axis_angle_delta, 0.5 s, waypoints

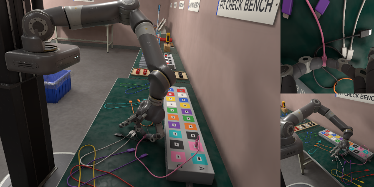R 556 -49 760, -19 7 -98, -91 36 20, 6, tips 0 -22 157, 30 108 170, 0 7 160, -30 108 170. Base. Camera 689 -799 1280, -20 90 -39, 97 24 6

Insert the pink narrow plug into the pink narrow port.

position: -2.0 1.1 3.3; rotation: 0.26 0.97 -0.04 0.5; gripper: 0.0; thumb: 0.0 0.7 -0.2; index: 0.0 0.8 -0.6; middle: 0.0 -0.8 -0.4; ring: 0.0 0.1 -0.1
base: 0.0 0.0 0.1
